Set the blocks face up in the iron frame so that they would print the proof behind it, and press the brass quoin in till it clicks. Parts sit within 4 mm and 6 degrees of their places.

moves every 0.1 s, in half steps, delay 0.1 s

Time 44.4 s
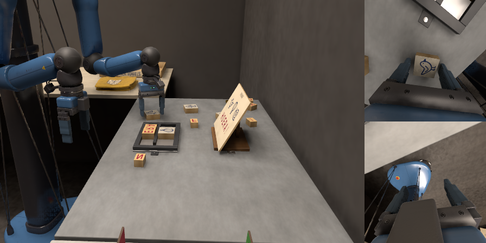C521 R417595474500600500478500402094e344553501 L469604551500600500405500469071e403560593

hold
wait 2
L500494500
L498484501
L500472496
L505460485500502500500
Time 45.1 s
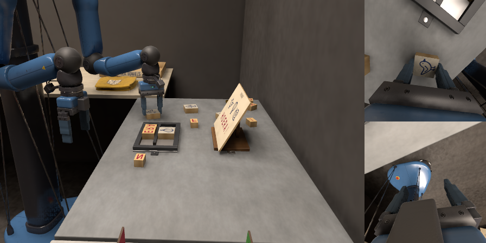C521 R418595474500600500478500402094e344553501 L469603551500600500405500469054e403560593

L510458459500506500500
L519468425500512500500
L528482396501516502500
L532492380500518500500
L532496372499520498500
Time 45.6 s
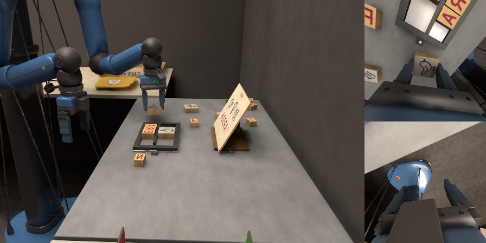C521 R417595474500600500478500402094e344553501 L473594535500600501403500476054e414558583

L531498371500520500500
L532498372498520501500
L533500374497520499500
L530502385497518499500
L526502404497514499500
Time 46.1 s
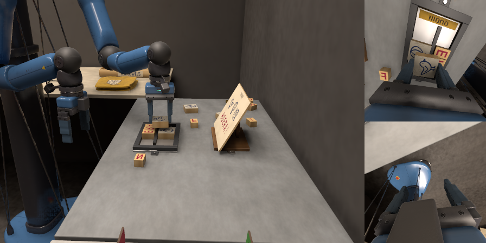C521 R417595474500600500478500402094e344553501 L481594504499600501400499493054e430547560

L517502433497510499500
L509502464499506498500
L503504486
L502506496
L503506501
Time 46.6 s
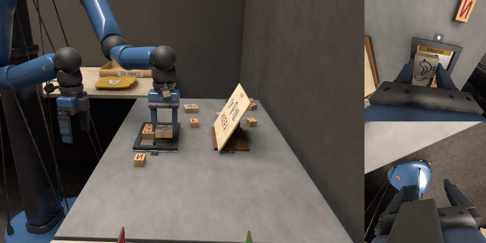C521 R418595474500600500478500402094e344553501 L486595485500600501400500503054e437538547

hold
hold
hold
L498506501
L501514502
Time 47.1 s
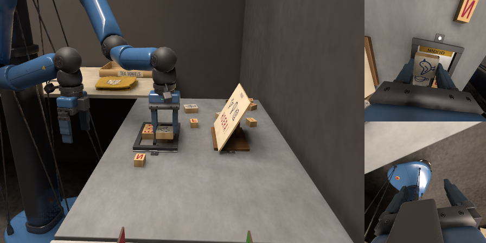C521 R418595474500600500478500402094e344553501 L486596485500600500400500503054e437537547

L501520502
L501520502
L500518500
L500518500
L501518502500500500500
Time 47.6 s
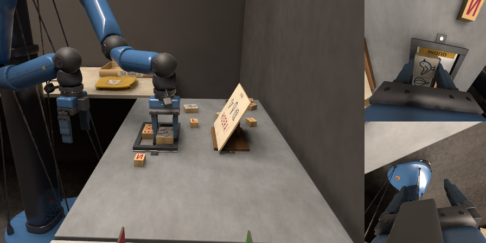C521 R417595474500600500478500402094e344553501 L486600485500600500400500503054e437537547

L502512499
hold
hold
hold
L500502500500500500510
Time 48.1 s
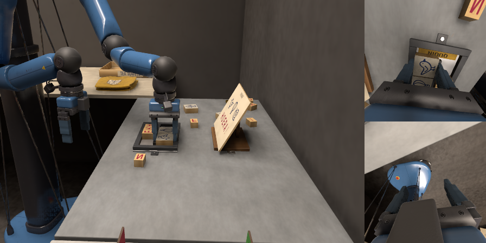C521 R417595474500600500478500402094e344553501 L486603485500600500400500504054e437537547

L500502500500500500509
hold
hold
L500494500
L500484500
